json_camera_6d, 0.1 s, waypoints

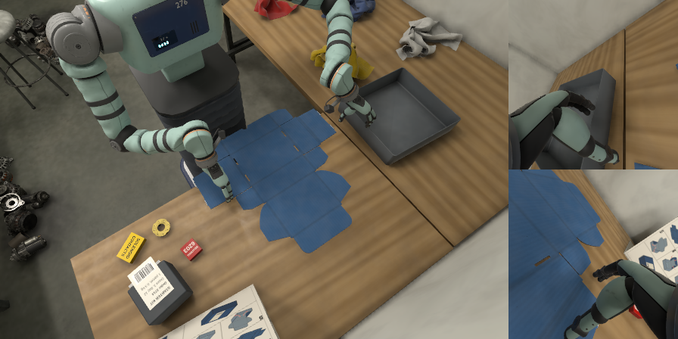R -103 52 908, -5 40 91, 54 78 -31, 81, tips 13 -11 103, 18 88 105, 3 90 105. L 325 -155 923, 5 42 91, -97 -20 15, 71, tips 13 3 104, 18 -81 105, 4 -81 105. Base. Camera 1710, -6 -45 -89
{"right": {"position": [-0.103, 0.052, 0.908], "rotation": [0.840, -0.478, 0.257, 0.540, 0.781, -0.314], "gripper": 0.081, "thumb": [0.013, -0.011, 0.103], "index": [0.018, 0.088, 0.105], "middle": [0.003, 0.090, 0.105]}, "left": {"position": [0.325, -0.155, 0.923], "rotation": [-0.242, 0.887, -0.393, -0.969, -0.200, 0.147], "gripper": 0.071, "thumb": [0.013, 0.003, 0.104], "index": [0.018, -0.081, 0.105], "middle": [0.004, -0.081, 0.105]}, "base": [0.000, 0.000, 0.000]}

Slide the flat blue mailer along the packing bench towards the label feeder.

{"right": {"position": [-0.103, 0.052, 0.908], "rotation": [0.835, -0.487, 0.255, 0.548, 0.773, -0.320], "gripper": 0.080, "thumb": [0.013, -0.011, 0.103], "index": [0.018, 0.089, 0.105], "middle": [0.003, 0.090, 0.106]}, "left": {"position": [0.310, -0.151, 0.931], "rotation": [-0.454, 0.828, -0.330, -0.890, -0.402, 0.216], "gripper": 0.074, "thumb": [0.013, 0.004, 0.104], "index": [0.018, -0.083, 0.105], "middle": [0.004, -0.082, 0.105]}, "base": [0.000, 0.000, 0.000]}
